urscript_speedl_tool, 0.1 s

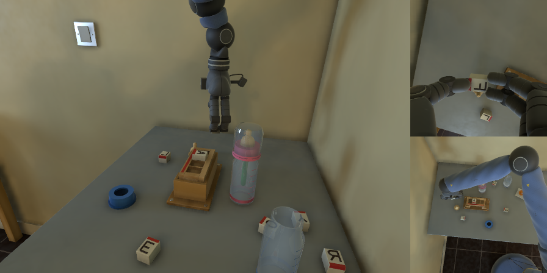R 40 274 684, 0 100 1, 12 1 -99, 27, tips 0 -26 158, 15 24 159, -15 23 159. Base. Camera 365, 1 41 91, 100 -3 0

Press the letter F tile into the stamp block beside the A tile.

speedl(in_tool([-0.115, 0.156, -0.093, 0.03, 0.01, -1.40]), a=5)
rq_move(235)
set_thumb([0.000, 0.000, 0.000])
set_index([0.000, 0.000, 0.000])
set_middle([0.000, 0.000, 0.000])
set_base([0.000, 0.000, 0.00])
